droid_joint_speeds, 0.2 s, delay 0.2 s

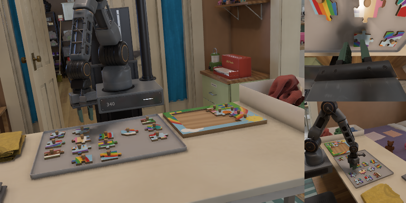R joints 29 21 134 1 24 -42, 358 -155 67, 0 0 -100, 22 -98 0, 27. Torso joints 485. Base. Camera 1554 -85 424, -95 16 -26, 19 98 -9

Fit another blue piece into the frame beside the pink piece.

[0.45, 0.27, -0.43, 0.05, 0.18, -0.52, 0.71, 0.000, 0.000, 0.000, 0.00]
